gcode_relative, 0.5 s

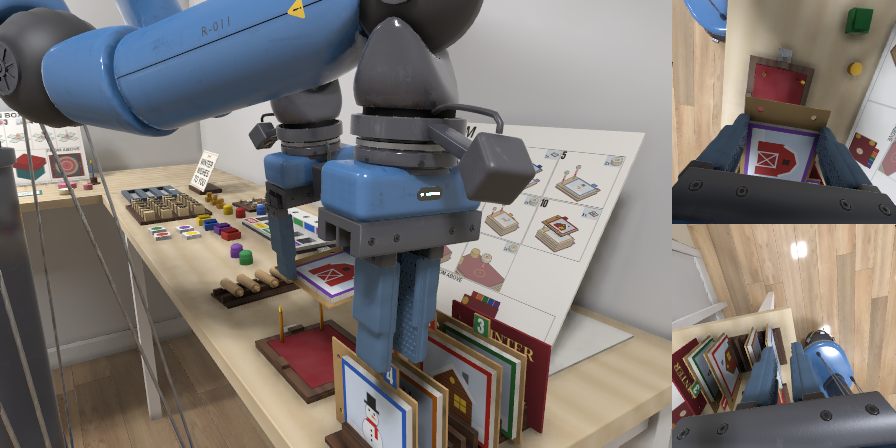R 613 -369 151, -5 -3 -100, -75 -66 6, 19. L 516 -146 134, 3 10 -99, 74 67 9, 77. Base. Camera 633 -674 317, -18 95 -26, 98 18 -2

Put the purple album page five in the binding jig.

T1 G91 G1 X12.1 Y14.2 Z-4.8 A1.2 B-2.3 C0.0 S19.1
T2 G91 G1 X-5.9 Y0.4 Z-28.8 A-4.4 B1.7 C-0.8 S74.0
